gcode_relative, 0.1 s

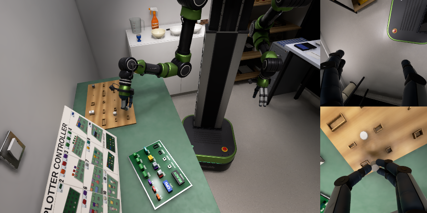R 384 -536 916, -1 -9 -100, -100 8 1, 9, tips 0 -13 143, 12 13 146, -12 14 146. L 163 221 832, 37 0 -93, -93 0 -37, 126, tips 0 75 145, 12 -74 147, -12 -74 147. Base. Camera 1067 -228 1594, -71 -13 -69, -14 99 -4

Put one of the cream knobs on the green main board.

T1 G91 G1 X17.9 Y16.1 Z6.2 A-1.8 B0.1 C6.2 S0.0
